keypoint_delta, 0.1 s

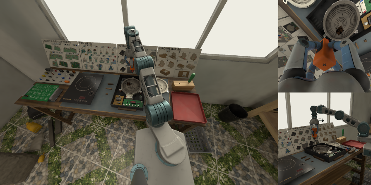R -63 536 688, 0 100 1, -100 0 0, 35, tips 0 -28 156, 28 0 157, 0 26 157, -26 0 157. Base. Head 3 55. Camera 761, 0 82 57, 100 0 0

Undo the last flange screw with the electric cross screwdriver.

R500508502485501499515501499t500529484i457500472m500457470r543495469 B500500500 E500499
